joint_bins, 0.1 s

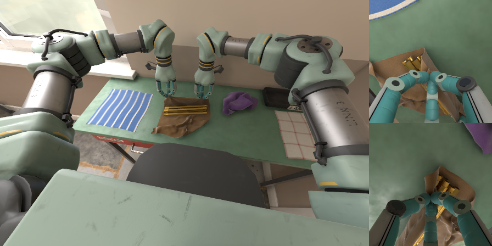R joints 98 3 -106 64 -104 99 17, 561 5 808, -8 -2 -100, -98 -19 8, 1, tips 0 -9 148, 9 4 149, -5 4 148. L joints 94 33 -94 90 -118 109 33, 527 167 829, -7 -2 -100, 98 18 -7, 0, tips 0 8 146, 7 -6 146, -6 0 146. Torso joints 225. Base. Head 10 56. Camera 97 13 1249, 55 10 -83, 17 -99 0

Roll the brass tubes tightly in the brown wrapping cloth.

127 129 128 132 128 128 130 91 128 128 128 128 128 128 128 128 128 126 129 129 133 128 127 132 73 128 128 128 128 128 128 128 128 128 128 128 128 128 128 128
